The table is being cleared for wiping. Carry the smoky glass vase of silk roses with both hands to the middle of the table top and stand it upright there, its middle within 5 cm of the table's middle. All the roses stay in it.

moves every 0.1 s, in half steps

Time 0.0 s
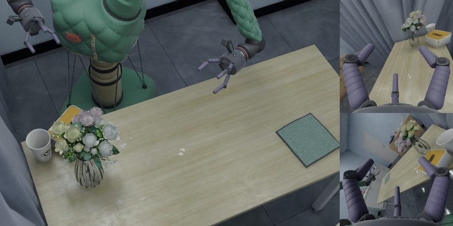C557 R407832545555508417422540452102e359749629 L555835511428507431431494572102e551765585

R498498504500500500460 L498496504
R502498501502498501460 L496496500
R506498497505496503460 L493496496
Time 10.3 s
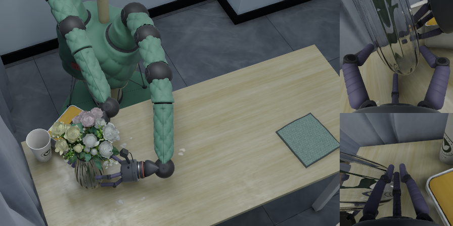C557 R434896455449549429416492554018e426843574 L458897446401514493491484598102e510852530

R518472496 L476474515
R517460498 L475462516
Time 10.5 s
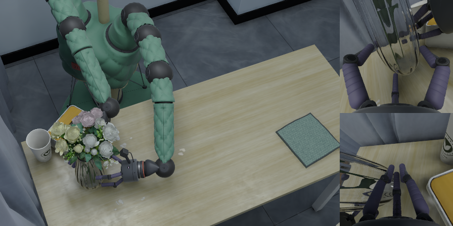C557 R435895455449549429416492554018e426843574 L458896446401514492490484598102e511850530

R517454498 L475456516
R517456498 L475458516
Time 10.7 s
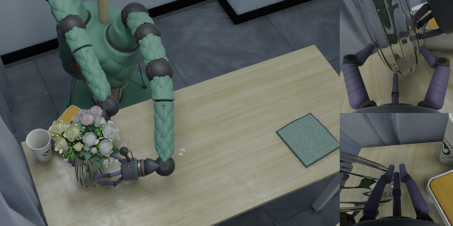C557 R435892455449549429416493554018e426841574 L458893446401514492490484598102e511848531

R517468498 L475470516
hold
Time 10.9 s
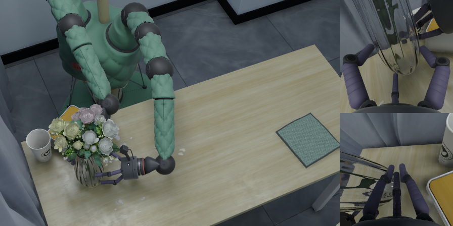C557 R435890455449549429416493554018e426840574 L458891446401514492490484598102e511846531

hold
hold
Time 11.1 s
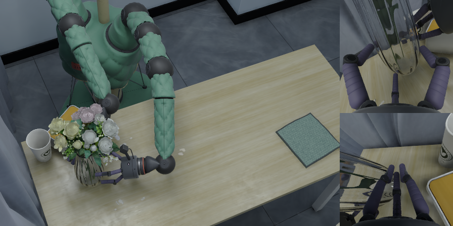C557 R435889455449549429416493554018e426839575 L458890446401514492490484598102e511846531

hold
R523490499497494501500 L482492520499506502500
R531490501497492501500 L492492523499504502500
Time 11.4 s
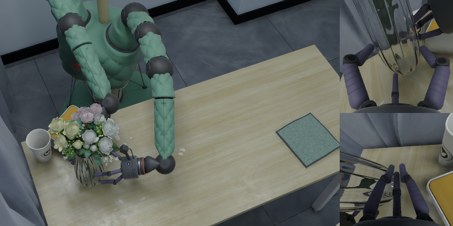C557 R435889455449549429416493554018e426839575 L458890446401514492490484598102e511846531

R550490504499486502500 L512492529500498500500
R569488507500480500500 L530490537500492500500
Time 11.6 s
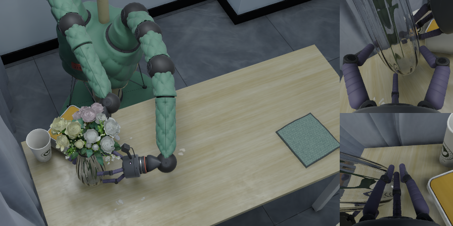C557 R437889455451549428415493553018e426839575 L460890447402514490488485598102e512844533

R592486510500472500500 L555488545500484500500
R611486516498464499500e527498521 L576488554500478500500
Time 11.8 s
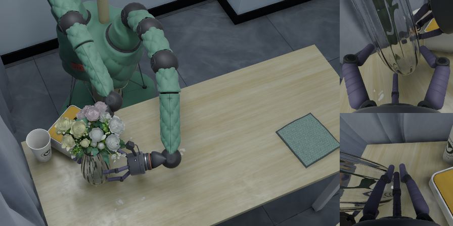C557 R442888456455549425413493548018e427838576 L466890449402514484482484597102e516839536

R632486520500458500500e532498524 L595488560500472500500
R646486523500456500500e537496524 L607488564500468500500
